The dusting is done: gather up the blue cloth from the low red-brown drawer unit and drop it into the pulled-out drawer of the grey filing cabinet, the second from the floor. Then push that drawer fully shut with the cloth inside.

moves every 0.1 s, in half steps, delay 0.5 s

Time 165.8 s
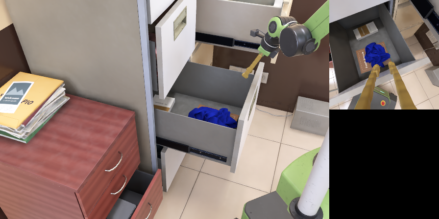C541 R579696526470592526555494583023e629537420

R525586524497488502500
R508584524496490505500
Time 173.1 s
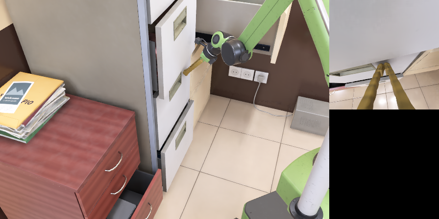C541 R514725570441577524537500593000e593572478

R564458473492500479540
R546466482494500482540
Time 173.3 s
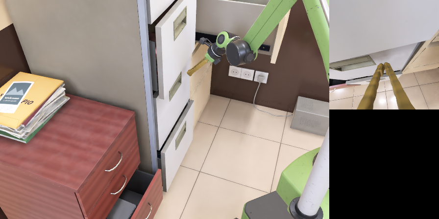C541 R522723567442578523537500593003e598568476

R525482490496500491540
R509492496498500497540
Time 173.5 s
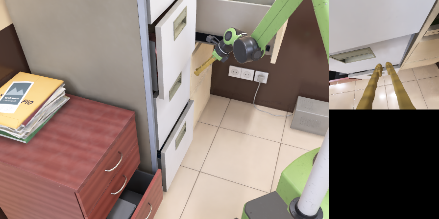C541 R530720564445581521536500593015e601565474

R502498499499500498540
R499496498502500499532
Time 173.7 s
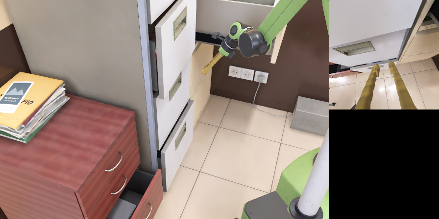C541 R539714560453586518536500593037e607557465

hold
R500498500500500500500
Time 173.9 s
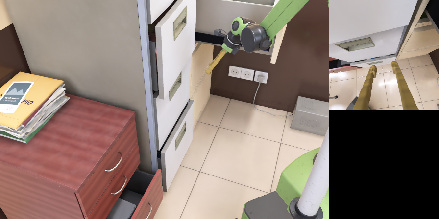C541 R542712559456588517536500593055e608555463

R502498499
hold
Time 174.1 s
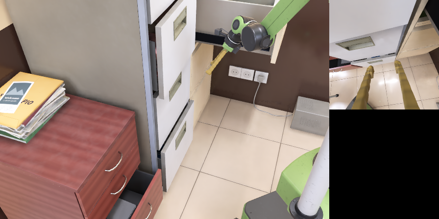C541 R542712559457589516536501593073e608555463

hold
hold
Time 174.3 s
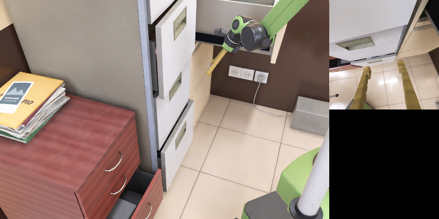C541 R542712559457589517536500593086e608555463

hold
hold
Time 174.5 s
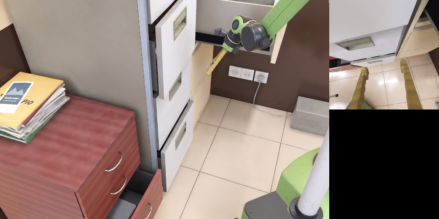C541 R542712559457589517536500593096e608555463

hold
hold
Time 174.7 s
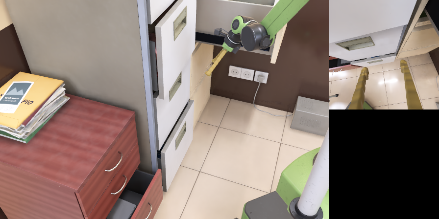C541 R542712559457589517536500593096e608555463

hold
hold
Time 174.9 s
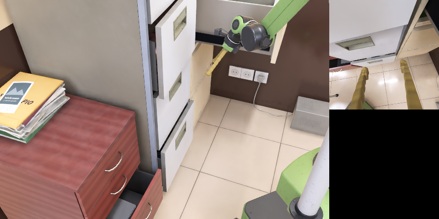C541 R542712559457589517536500593096e608555463

hold
hold
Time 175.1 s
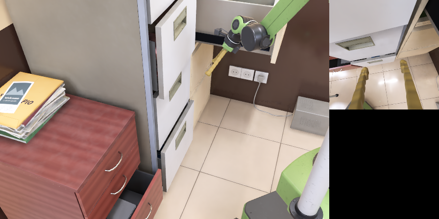C541 R542712559457589517536500593096e608555463

hold
hold
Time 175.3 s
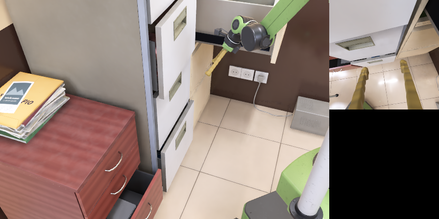C541 R542712559457589517536500593096e608555463

done
